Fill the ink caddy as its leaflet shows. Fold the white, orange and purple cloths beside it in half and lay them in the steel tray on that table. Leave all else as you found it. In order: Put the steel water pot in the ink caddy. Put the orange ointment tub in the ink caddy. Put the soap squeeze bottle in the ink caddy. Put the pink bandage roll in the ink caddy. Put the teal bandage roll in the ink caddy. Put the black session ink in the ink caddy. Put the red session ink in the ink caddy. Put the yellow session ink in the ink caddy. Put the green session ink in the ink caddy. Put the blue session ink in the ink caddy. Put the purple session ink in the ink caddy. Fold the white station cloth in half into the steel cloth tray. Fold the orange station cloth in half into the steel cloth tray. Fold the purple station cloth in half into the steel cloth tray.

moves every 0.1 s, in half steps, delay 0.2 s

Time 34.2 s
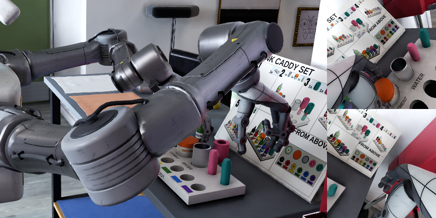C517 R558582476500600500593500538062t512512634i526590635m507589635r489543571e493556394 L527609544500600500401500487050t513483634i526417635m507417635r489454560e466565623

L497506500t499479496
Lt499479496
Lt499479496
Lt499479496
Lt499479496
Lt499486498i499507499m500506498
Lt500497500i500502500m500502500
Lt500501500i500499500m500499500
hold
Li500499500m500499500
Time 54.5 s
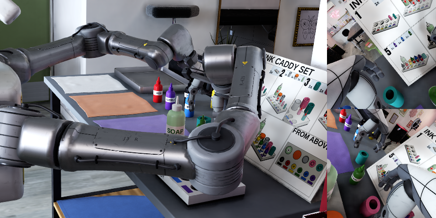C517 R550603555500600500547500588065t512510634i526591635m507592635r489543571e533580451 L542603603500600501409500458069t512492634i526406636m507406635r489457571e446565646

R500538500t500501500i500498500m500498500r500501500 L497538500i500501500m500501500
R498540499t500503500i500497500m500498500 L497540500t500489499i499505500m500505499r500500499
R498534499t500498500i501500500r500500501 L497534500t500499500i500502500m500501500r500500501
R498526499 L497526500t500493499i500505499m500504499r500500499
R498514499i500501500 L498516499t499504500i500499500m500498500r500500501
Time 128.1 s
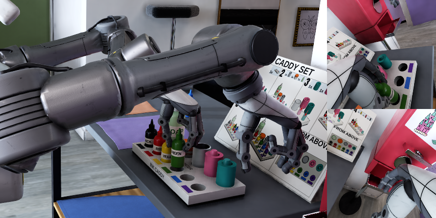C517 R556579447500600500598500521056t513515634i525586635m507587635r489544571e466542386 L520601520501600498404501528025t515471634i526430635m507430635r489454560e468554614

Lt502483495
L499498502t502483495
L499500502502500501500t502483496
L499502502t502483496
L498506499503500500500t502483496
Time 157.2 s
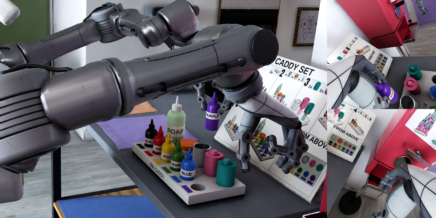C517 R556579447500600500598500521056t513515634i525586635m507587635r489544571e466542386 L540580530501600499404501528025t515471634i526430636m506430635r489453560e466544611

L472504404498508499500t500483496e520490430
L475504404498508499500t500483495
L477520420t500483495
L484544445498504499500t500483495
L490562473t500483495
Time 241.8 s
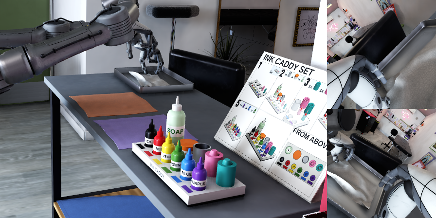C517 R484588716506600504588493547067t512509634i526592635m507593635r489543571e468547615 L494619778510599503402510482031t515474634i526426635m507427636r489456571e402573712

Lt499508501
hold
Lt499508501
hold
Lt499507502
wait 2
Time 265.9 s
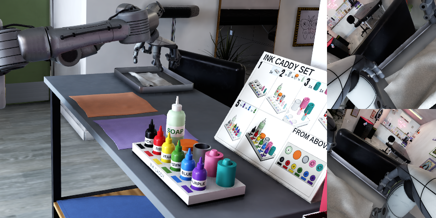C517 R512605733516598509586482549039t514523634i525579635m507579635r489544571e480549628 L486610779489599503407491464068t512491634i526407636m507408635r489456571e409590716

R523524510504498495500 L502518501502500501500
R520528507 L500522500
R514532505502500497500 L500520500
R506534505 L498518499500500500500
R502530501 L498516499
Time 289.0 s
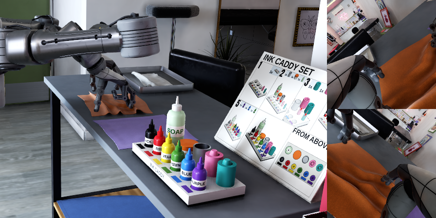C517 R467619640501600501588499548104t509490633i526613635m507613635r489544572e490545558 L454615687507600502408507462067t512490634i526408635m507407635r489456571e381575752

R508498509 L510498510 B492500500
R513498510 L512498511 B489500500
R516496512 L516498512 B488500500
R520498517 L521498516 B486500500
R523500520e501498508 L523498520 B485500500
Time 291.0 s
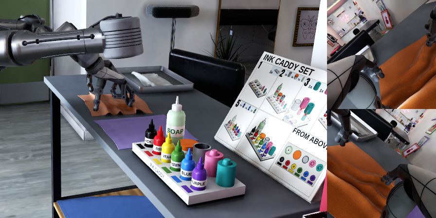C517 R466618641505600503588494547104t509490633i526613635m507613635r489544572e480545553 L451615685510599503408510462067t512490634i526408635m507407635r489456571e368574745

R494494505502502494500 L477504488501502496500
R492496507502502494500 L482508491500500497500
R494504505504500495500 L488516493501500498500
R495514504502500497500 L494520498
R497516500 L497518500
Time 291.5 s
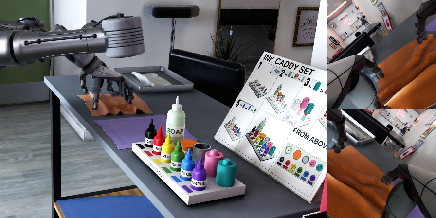C517 R465617643510599506588488545104t509490633i526613635m507613635r489544572e481545557 L446617682513599505408514463067t512490634i526408635m507407635r489456571e367577745

R497510500 L498514499
R498504499 L498506499
hold
Lt500501500
hold
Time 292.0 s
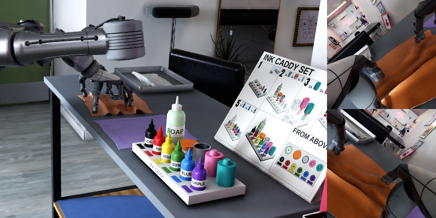C517 R465620643511599506588488545104t509490633i526613635m507613635r489544572e481547558 L446620682513599505408514463066t512490634i526408635m507407635r489456571e367579745

hold
R497500500
R497502500
Lt500501499
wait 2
Rt500500499 Lt500501500
Lt500501501
R494500498t500502500 L492502497
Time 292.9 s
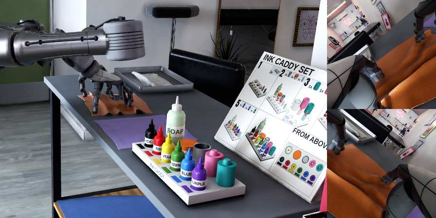C517 R465620643510599505588488545104t509490632i526613635m507613635r489544572e481547558 L446620682513599505408514463067t512491633i526408635m507407635r489456571e367579745

R490500497t501505501 L488502496
R488500496 L485502494e495502504
R486500495t500502501 L485502494t499505500e499498502
R485500496 L483502492t499507500
R485502496 L482502494t499508500
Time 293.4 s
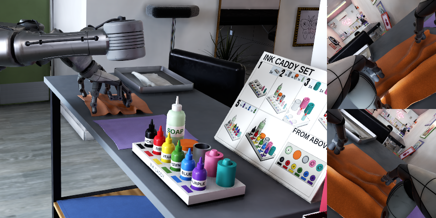C517 R464620642510599505588488546102t510494633i526613635m507613635r489544572e481547558 L444620682513599505408514463063t512487634i526408635m507407635r489456571e367579745

R485502496 L484502495t499509500
R484502495 L484502495t499509500
R484502495 L482502494
R484502495 L482502494t499509500
R486502495 L484504495t499509499
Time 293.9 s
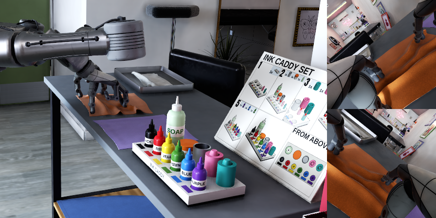C517 R461620641510599505588489546097t510499634i526613635m507613635r489544572e481547559 L441620680513599505408514463065t512488634i526408635m507407635r489456571e366579745

R486502495 L484504495t499509499
R485502494 L482504494
R484502495 L483502492t498510500
R485502494 L483502492
R486502495 L484502495
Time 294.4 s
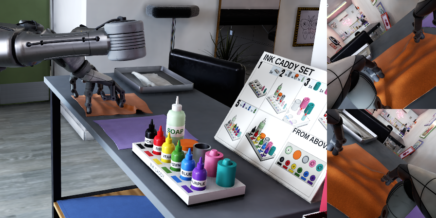C517 R458620640510599506588488545097t510499634i526613635m507613635r489544572e481548560 L438620679513599505408514463066t512490634i526408635m507407635r489456571e366580745

L488504496
hold
R496502499 Lt499506499
L496504499t499506499
Lt499505499
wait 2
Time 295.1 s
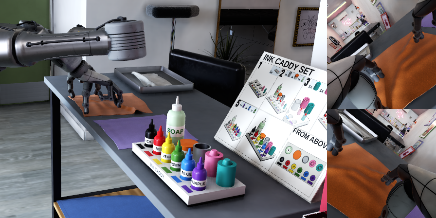C517 R456620639510599506588488545098t510499634i526613635m507613635r489544572e482548561 L436620678513599505408514463069t512492634i526408635m507407635r489456571e366580745

Lt499504500
hold
hold
hold
Lt499504500
Lt499503500
hold
hold
hold
Lt500503500
hold
Lt500502500
hold
hold
hold
Lt500502500
hold
Lt500501500
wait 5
Lt500501500
hold
hold
R496496499 L498496499
R496490499 L498488499
R497482498t500497499 L497482500t500500501
R498478499t499496500 L497478500t500499500
R497480500t499496500 L497480500
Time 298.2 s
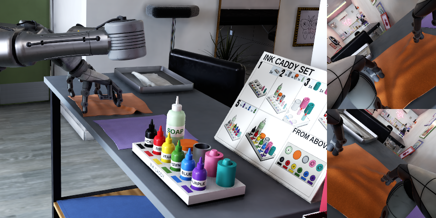C517 R456618639510599506588488545102t509494633i526613635m507613635r489544572e481547561 L436618678513599505408514463069t512492634i526408635m507407635r489456571e366579745

R499486502 L498486499
hold
R498496499 L498496499
hold
hold
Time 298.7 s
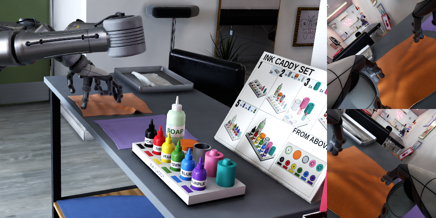C517 R456615639510599506588488545104t509490633i526613635m507613635r489544572e481545560 L436615678513599505408514463067t512491634i526408635m507407635r489456571e366578746

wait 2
R503500502499500502500t500503501i500496501m500496500 L503500502499500502500t501496500i500504500m500503500
R509498502496500505500t501506501i500493501m500493500 L509498504496500505500t501493500i500507500m500507500
R513498502497500508500t501509500i500491500m500491500 L512498507497500508500t502490500i500510500m500510500
R515496504497500508500t502510500i500490500m500490500 L514496508497500508500t502490500i500505500m500511500e503480500
R515498504497500508500t502509500i500490500m500490500 L514498505496500509500t501497500i500505500m500505500e502484501
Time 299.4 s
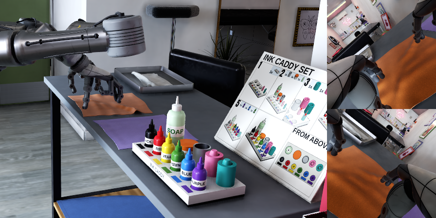C517 R457615639509600504589490545099t509493634i526608636m507609635r489544572e481545559 L437615678511599504408512463060t512487634i526412635m507411635r489456571e366577746

R515496504497500508500t502509500i500490500m500489500 L515498506496500509500t500498500i500504500m500503500
R513498502496498509500t502510500i500490500m500489500 L515498506496500509500t500501500i500501500
R515498504496500509500t502510500i500490500m500489500 L514496508497500508500t501490499i499504500m500506499r500500498
R515498504497500508500t502510500i500490500m500490500 L514498508497500508500t500499500i500501500m500501500r500501500
R515496504497500508500t502510500i500494500m500495500 L515498506497500508500t500499500i500501500m500501500r500500501
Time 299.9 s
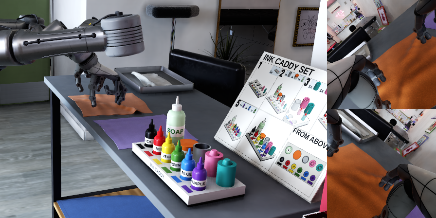C517 R461615640501600501589498546066t512509634i525591636m507591635r489544572e480544555 L441615680503600500407503462043t514480634i526420635m507421635r489456571e367574745

R515496504497500508500t500503500i500495500m500495500 L515496506497500508500m500498501r500500501
R515498504497500508500t500502500i500496500m500496500 L514496508496500509500
R513498502497498508500t500499500i500499500m500499500 L514498508497500510500m500499500
R513498502496500509500t501511499i500494499m500495499r500500498 L514498508497502508500
R515498504496500509500t500501500i500499500m500499500r500499500 L515498506497502508500
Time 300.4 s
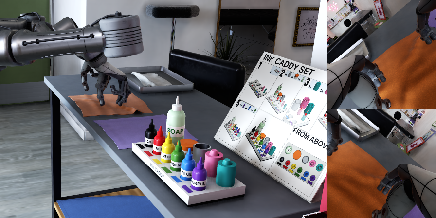C517 R465615641494600497589506546044t514520634i525580636m507580635r489544572e480544552 L445615682495600497407494462039t514477634i526422635m507422636r489457572e369572745

R515498504495500506500t500502500i500498500m500498500r500500501 L514498508497500508500
R513502502495500506500t500497500i500502500m500501500r500500501 L512502507497500508500
R510508503497500508500t500499500m500501500 L512508507497500508500
R506516502 L509516504
R502522501 L503520502499500502500
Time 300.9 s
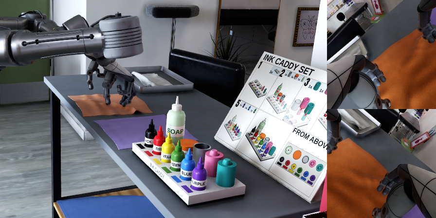C517 R469615642486599493588516546038t514523634i525578635m507578635r489543572e480545552 L449615684486599494408485464039t514477634i526422635m507422635r489457572e372570743

R499518502 L497520500
R497512500 L497514500
Re500496507 L496508499
hold
R497500500
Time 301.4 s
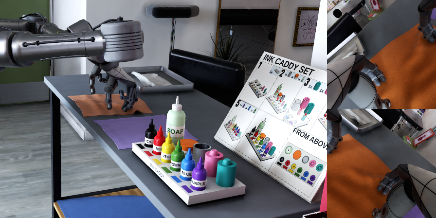C517 R470620642485599492587517546039t514523634i525579635m507578635r489543572e480546552 L450620684485599493408483464039t514477634i526422635m507422635r489457572e372573743

hold
hold
R494500498 L496502499
R492500497 L491502498i500499500
R491502496 L490502497
R490502497 L488502496
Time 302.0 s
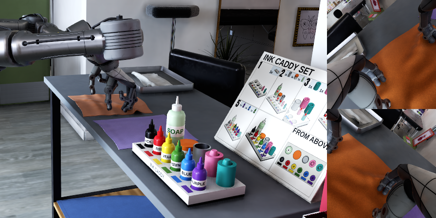C517 R470620642485599493587517546040t514523634i526580635m507579635r489543572e480546552 L450620684485599493408484464039t514477634i526421635m507422635r489457572e371573743

R488502496i500497500 L488504496i500502500
R488502496 L488504496
R488502496i500494500 L488504496i500505500
R488502496 L486504495i500507500
R488502496i500493500 L486504495i499508500
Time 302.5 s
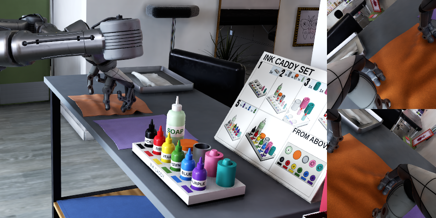C517 R469620641485599493588516545042t514523634i526583636m507579635r489543572e480546552 L448620684486599493408484463042t514477634i526417636m507421635r489457572e371573743

R488502496i500493499 L488504496i499509499
R490502497 L490504497i499508499
Ri499495499
hold
Ri500502500 L496502499
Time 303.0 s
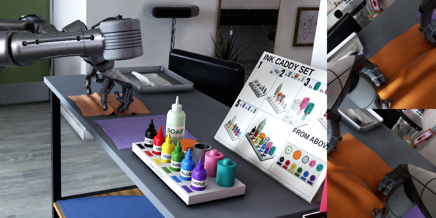C517 R467620640485599493587516546039t514523634i526577635m507579635r489543572e480546552 L447620683486599493408484463039t514477634i525422635m507421635r489457572e370574743

Ri500504500
R496500499 L494502498e500496500
R491500498 L491502498i500502499e499494502
R490500497 L490502497
R490500497i500501500 L490502497i500498500
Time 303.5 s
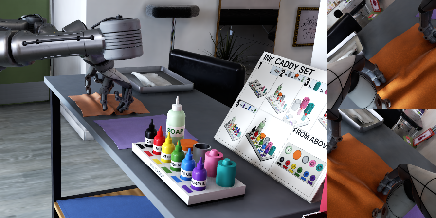C517 R467620640485599493587517546040t514523634i525578635m507579635r489543572e480545552 L446620683485599493408484464038t514477634i525424635m507421635r489457572e370572744

R490500497m500498500 L488502496i500496501
R490500497i500500501m500498501 L488502496
R491500496 L490502497m500503500
R491502496m500498500 L491502496i501500500
L492504497m500501500
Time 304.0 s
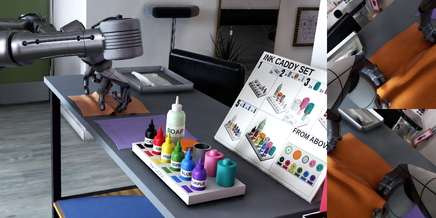C517 R465620639485599493587516546041t514523634i525581636m507579636r489543572e480545551 L445620682485599493408484464040t514477634i525421635m507421635r489457572e370572744

Ri500496499m500500499 Lm500499500
Ri500494499m500501500
Li500502500
Ri500494499 Li500503500
R496500499i500494499 L496502499
R497496500498500499500i500494500 L497498498500500500500
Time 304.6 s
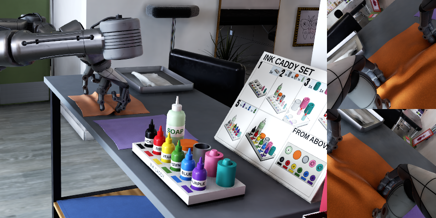C517 R464620639485599493588516546041t514523634i526581636m507578636r489543572e480545551 L444620682486599493408484463040t514477634i526420635m507421635r489457572e370573744

R499494502501500496500i500499500 L498496499502500497500
R500494503503500492500i500502500 L500494500503500492500
R502494501504500491500i500503500 L502494501504500491500i500499500
R503496502506500489500 L503498502504498491500
R503498502506502489500 L505500504504498488500
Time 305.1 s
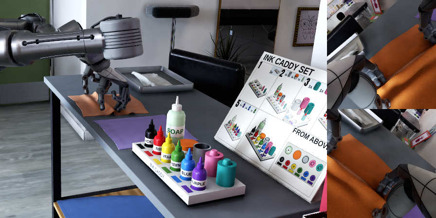C517 R465619639489599494588513546039t514523634i526577635m507579636r489543572e480545552 L445619682489599495408488463039t514477634i526423635m507421635r489457572e370573744

R503502502506502489500i500501500 L505502504505498486500
R503504502506502489500 L503504502504500488500
R503504502506500489500 L503504500504500491500
R500502503503500492500 L502504501503500492500
R499502502502500494500 L500504500502498494500
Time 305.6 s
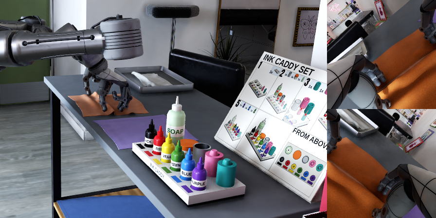C517 R467620640498600499589502545040t514523634i526578635m507579636r489543572e480546552 L447620683499600499408498462039t514477634i526421636m507421635r489457572e369575744

hold
hold
hold
Rt500502500i500498500m500497500 Lt500499500i500503500m500502500
Rt501505500i500496500m500494499 Lt501496500i500505500m500505500
Ri500496500 L499496502i500505500
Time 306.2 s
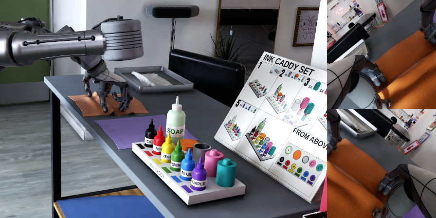C517 R467621640501600501589499545040t514523634i526579635m507578636r489543572e480546553 L447621683502600500408502461039t514477634i526422636m507421635r489457572e369577744

Rt501504500i500496500m500495500 Li500506500m500505500
Rt500503500i500496500m500496500 L497498500t500497500i500505500m500505500
Rt500503500i500496500m500496500 Li500506500m500505500
Rt501503500i500496500m500495500 Lt500497500i500506500m500505500
Rt501504500i500496500 Lt500497500i500506500m500505500
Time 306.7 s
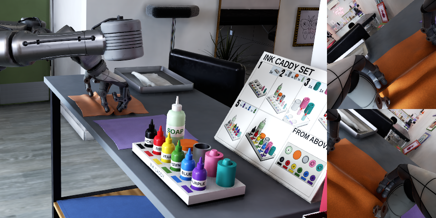C517 R467620640501600501589499545026t515529634i526572635m507570635r489543572e480546553 L447621683502600500408502461026t515472634i526430636m507429635r489457572e369577744

Ri500496500m500496500 Lt501497500i500506499m500505500
Rt501503500i500496500m500495500 Lt501496500i500506499m500505500
Rt501503500i500496500 Li500505500m500505500
Rt501504500i500496500m500495500 Lt501496500i500504500m500505500
Ri500496500m500495500 Lt501496500i500504500m500505500
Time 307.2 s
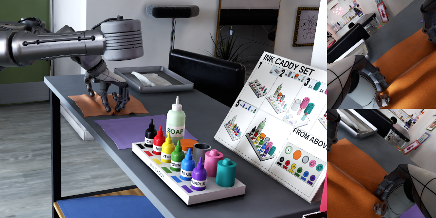C517 R467620640501600501589499545014t516534634i526566635m507563635r489543572e480546553 L447621683502600500408502461012t516467634i526440635m507437635r489457572e369577744

Rt501504500i500495500m500495500 Li500505500m500505500
Rt501504500i500495500m500495500 Lt501496501i499505500m500505500
Ri500495500m500495500 Li499506499m500506500
Rt501504500i500495500m500495500 Lt501494500
Ri500495500m500496500 Lt501492499
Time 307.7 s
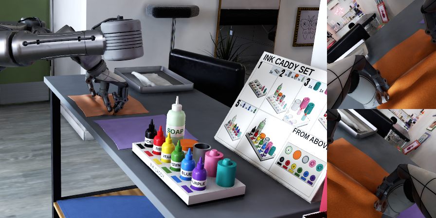C517 R467620640501600501589499545001t517539634i526558635m507556635r489543572e480546553 L447620683502600500408502461002t516463635i526444636m507445636r489457572e369577744

Rt501505500i500494499 Lt501494499i499502499
Rt501507500 Lt501488496i498506498m499507496r500500499
Rt501505498i499497499m499496498 Lt502481493i497510496m498511494r500500497
Rt502514496i497493498m499492496r500500498 Lt503476491i496512495m498513493r500500497
Rt503522492i496490496m499489494r500500497 Lt503477491r500500497
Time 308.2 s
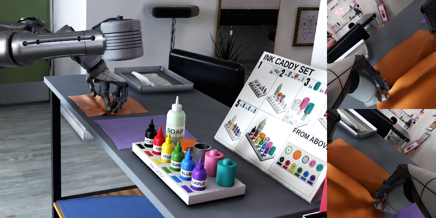C517 R467620640501600501589499545000t517539636i527553636m507554637r489543572e480546553 L447620683502600500408502461000t517461635i526446636m507446636r489457571e369577744

Rt503525491i496489495m498488493r500500497 Lt503477491r500500497
Rt503525490r500500497 Lt503477491r500500497
Rt503525491r500500497 Lt503477491r500500497
Rt503524491r500500497 Lt503477491r500499497
Rt503524491r500500497 Lt503477491r500499497
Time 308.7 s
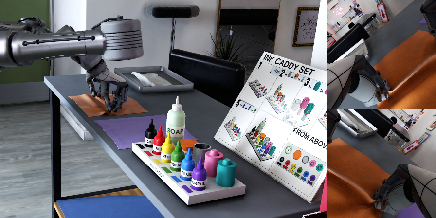C517 R467620640501600501589499545000t517540635i527552635m509553636r489543567e480546553 L447620683502600500408502461000t517460635i526446636m506448636r489457566e369577744

Rt503524491r500501497 Lt503477491r500499497
Rt503524491r500501497 Lt503477491r500499498
Rt503524491r500501497 Lt503477491
Rt503524491r500501498 Lt503477491r500499499
Rt503524491r500501499 Lt503477491r500498499
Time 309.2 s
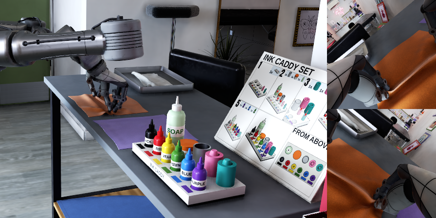C517 R467620640501600501589499545000t517540635i527552635m509553636r489544562e480546553 L447620683502600500408502461000t517460635i526446636m506448636r489455561e369577744

Rt503524491r500502499 Lt503477491
Rt503524491 Lt503477491
Rt503524491 Lt503477491
Rt503524491 Lt503477491
Rt503524491 Lt503477491
Rt503524491 Lt503477491
Rt503524491 Lt503477491
Rt503524491 Lt503477491
Rt503524491 Lt503477491
Rt503524491 Lt503477491
Rt503524491 Lt503477491
Rt503524491 Lt503477491
Rt503524491 L497498500t503477491
R498492499t503524491 L497492500501500498500t503477491
R498486499501500498500t503524491 L497488500t502478491
R497482500t503524491 L498484499t502478491
R497484500t503524491 L498482499t502478492
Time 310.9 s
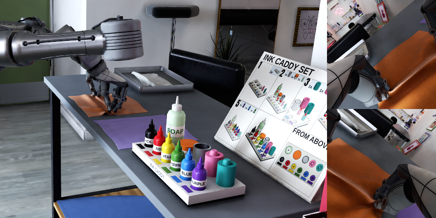C517 R467620640501600501589499545000t517540635i527552635m509553636r489547560e480546553 L447620683502600500408502461000t517459635i526447636m506448636r489453560e369576744

R499484502t503524491 L497482500t502478492
R500484500t503524491 L497484500500500497500t502478492
R498484499500500497500t503524491 L497484500t502478491
R497484500t503524491 L497484500t502478491
R497484500t503524491 L497484500t502478491
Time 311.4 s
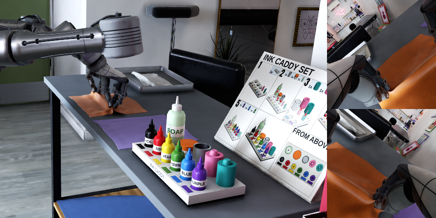C517 R468616640502600501589498545000t517540635i527552635m509553636r489547560e479544552 L447616683503600501408503461000t517459635i526447636m506449636r489453560e369574744

R499486502t503524491 L497486500t502478492
Rt503524491 Lt502478492
Rt503524491 Lt502478492
Rt503524491 Lt502478491
Rt503524491 Lt502478491
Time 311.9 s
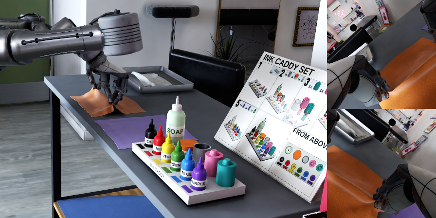C517 R468613641503600501589497545000t517540635i527552635m509553636r489547560e479542552 L447613683503600501408503461000t517459635i526447636m506449636r489453560e369573744

R498494499t503524491 L497496500501502498500t502478491
R498486499501500498500t503524491 L497488500t502478492
R497478500t503524491 L499478502501500498500t502478492
R499472502501498498500t503524491 L499470502t502478491e502478501
R500468500501498498500t503524491 L499468502501500498500t502478491e502472501
R500464500501498498500t503524491 L499466502t502478491e503474500
